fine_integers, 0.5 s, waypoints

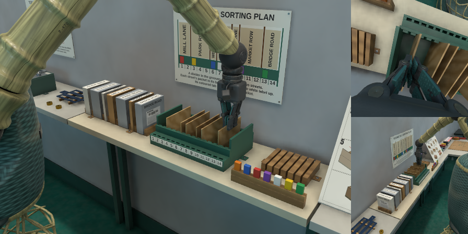R 794 -84 117, 0 0 -100, -52 86 0, 3. Base. Camera 294 -976 585, 30 87 -40, 94 -34 -3
79383,-8418,11658,-8421,30262,-24,303,0,0,0

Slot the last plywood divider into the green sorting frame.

79359,-8443,10562,-8417,30244,-32,1,-39,1,0
